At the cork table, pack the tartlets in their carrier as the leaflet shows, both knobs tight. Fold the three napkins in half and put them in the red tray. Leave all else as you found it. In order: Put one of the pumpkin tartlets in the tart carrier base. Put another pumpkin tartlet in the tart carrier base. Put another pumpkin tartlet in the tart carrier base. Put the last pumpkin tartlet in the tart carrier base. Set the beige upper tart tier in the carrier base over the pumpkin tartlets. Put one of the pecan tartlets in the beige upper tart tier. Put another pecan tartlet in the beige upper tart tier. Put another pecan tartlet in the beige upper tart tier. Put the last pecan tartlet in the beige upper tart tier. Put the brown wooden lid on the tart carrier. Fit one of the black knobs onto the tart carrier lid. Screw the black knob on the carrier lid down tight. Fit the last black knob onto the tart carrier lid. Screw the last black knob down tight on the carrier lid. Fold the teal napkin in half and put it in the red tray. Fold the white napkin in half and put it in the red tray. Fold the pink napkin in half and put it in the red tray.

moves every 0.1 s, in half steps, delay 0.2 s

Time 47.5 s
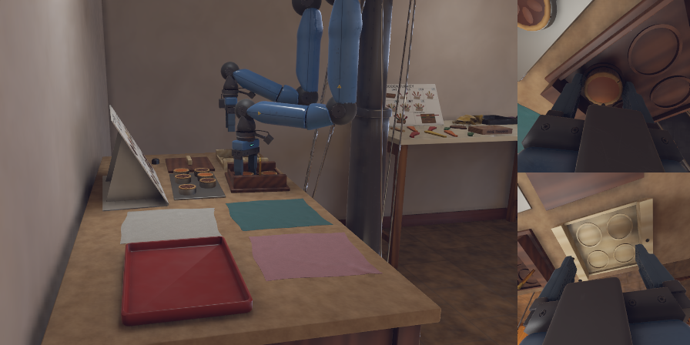C514 R475578749500600500487500599094e551543745 L494606663500600500560500580064e569543637

R484502442500518500500 L500458500
R481504432498522500500 L500452500
R481504424498524500500 L500448498
R479504420498526500500 L500446492
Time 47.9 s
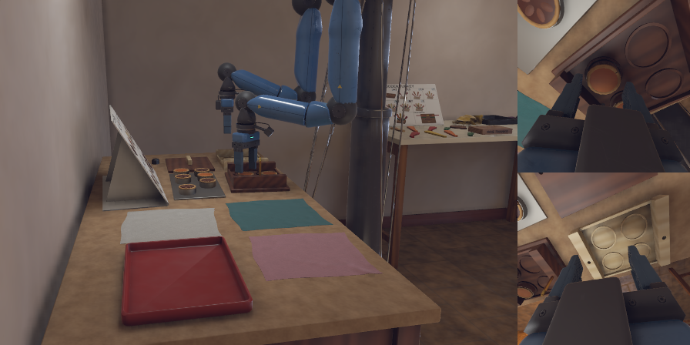C514 R473579739500600501498499600066e548543745 L494598663500600500560500580064e570543637

R477504416498526502500 L500448480
R477504416500526502500 L498456468500498498500
R479504418500526500500 L498470456500492498500
R479504418498526500500 L500482446500486500500
